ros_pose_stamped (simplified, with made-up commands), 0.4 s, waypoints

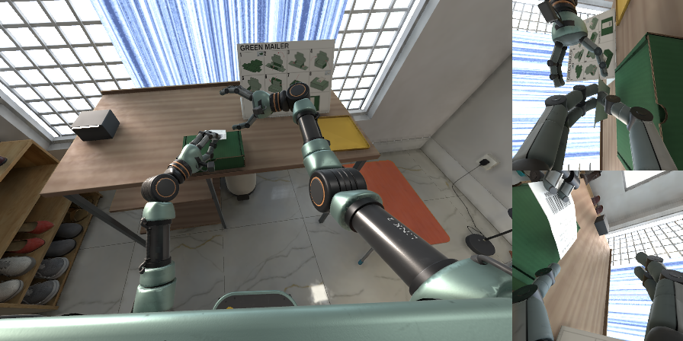R 706 66 943, 19 94 -28, 31 21 93, 110, tips 0 -64 146, 12 62 147, -12 62 147. L 595 118 910, 88 -47 -11, -12 1 -99, 0, tips 0 7 144, 12 -6 146, -12 -6 146. Base. Head -2 52. Camera 129 -2 1336, 61 -2 -79, -3 -100 0
right_pose: {position: {x: 0.7062, y: 0.0661, z: 0.9430}, orientation: {x: -0.182, y: -0.779, z: -0.600, w: 0.020}}
right_gripper: {position: 0.1096}
right_thumb: {thumb_x: 0.0000, thumb_y: -0.0642, thumb_z: 0.1458}
right_index: {index_x: 0.0115, index_y: 0.0624, index_z: 0.1468}
right_middle: {middle_x: -0.0115, middle_y: 0.0625, middle_z: 0.1469}
left_pose: {position: {x: 0.5954, y: 0.1182, z: 0.9101}, orientation: {x: -0.398, y: 0.630, z: -0.580, w: 0.330}}
left_gripper: {position: 0.0000}
left_thumb: {thumb_x: 0.0000, thumb_y: 0.0069, thumb_z: 0.1442}
left_index: {index_x: 0.0115, index_y: -0.0058, index_z: 0.1460}
left_middle: {middle_x: -0.0115, middle_y: -0.0061, middle_z: 0.1460}
base: {forward: 0.0000, left: 0.0000, turn_left: 0.000}
head: {pan: -0.035, tilt: 0.907}

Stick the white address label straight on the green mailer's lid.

right_pose: {position: {x: 0.7048, y: 0.0822, z: 0.9430}, orientation: {x: -0.182, y: -0.779, z: -0.600, w: 0.020}}
right_gripper: {position: 0.1092}
right_thumb: {thumb_x: 0.0000, thumb_y: -0.0639, thumb_z: 0.1458}
right_index: {index_x: 0.0115, index_y: 0.0627, index_z: 0.1467}
right_middle: {middle_x: -0.0115, middle_y: 0.0629, middle_z: 0.1468}
left_pose: {position: {x: 0.5953, y: 0.1162, z: 0.9021}, orientation: {x: -0.417, y: 0.621, z: -0.584, w: 0.316}}
left_thumb: {thumb_x: 0.0000, thumb_y: -0.0002, thumb_z: 0.1411}
left_index: {index_x: 0.0115, index_y: 0.0013, index_z: 0.1433}
left_middle: {middle_x: -0.0115, middle_y: 0.0008, middle_z: 0.1428}
base: {forward: 0.0004, left: 0.0005, turn_left: 0.000}
head: {pan: -0.035, tilt: 0.909}
